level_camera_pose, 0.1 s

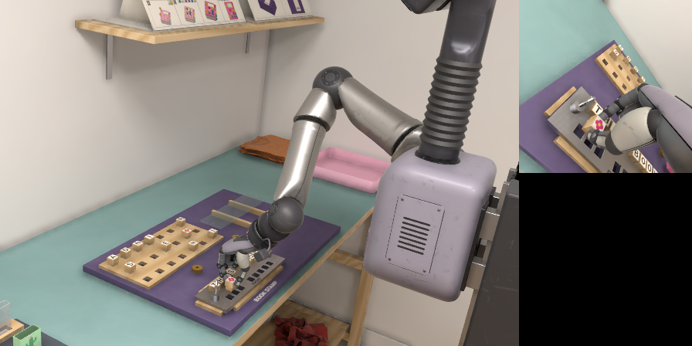R 11 649 1056, 0 100 0, -88 0 48, 6, tips 13 26 104, 13 53 105, 6 38 53, -8 36 46. Base. Camera 726, 4 36 93, 99 -11 0
R503662514500600500412500548006t500500500i500500500m500500500r500500500 B500500500

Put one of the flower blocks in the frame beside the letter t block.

R503666514500600500413500549000t501512497i502489497m500500501
